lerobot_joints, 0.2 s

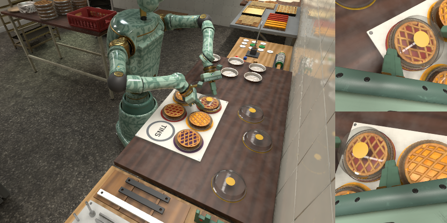R joints 103 60 -103 113 -134 52 28, 589 -233 52, 59 27 -76, 42 -91 0, 0. L joints 114 6 -118 84 -116 38 39, 614 -86 54, 47 -45 -77, -70 -72 -1, 0. Torso joints 243. Base. Camera 818 -1106 790, -33 67 -66, 89 45 0
{"right_j1.pos": 103.1, "right_j2.pos": 60.4, "right_j3.pos": -102.9, "right_j4.pos": 113.4, "right_j5.pos": -134.5, "right_j6.pos": 52.1, "right_j7.pos": 27.8, "right_grip.pos": 0, "left_j1.pos": 114.5, "left_j2.pos": 5.9, "left_j3.pos": -118.2, "left_j4.pos": 83.6, "left_j5.pos": -115.8, "left_j6.pos": 38.2, "left_j7.pos": 39.2, "left_grip.pos": 0, "t1.pos": 243.2, "forward.pos": 0.0, "left.pos": 0.0, "turn_left.pos": 0.0}

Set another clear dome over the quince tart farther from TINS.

{"right_j1.pos": 103.3, "right_j2.pos": 61.3, "right_j3.pos": -102.8, "right_j4.pos": 113.5, "right_j5.pos": -133.1, "right_j6.pos": 51.5, "right_j7.pos": 26.3, "right_grip.pos": 0, "left_j1.pos": 114.6, "left_j2.pos": 7.0, "left_j3.pos": -118.0, "left_j4.pos": 84.2, "left_j5.pos": -115.2, "left_j6.pos": 37.8, "left_j7.pos": 38.3, "left_grip.pos": 0, "t1.pos": 243.2, "forward.pos": 0.0, "left.pos": 0.0, "turn_left.pos": 0.0}
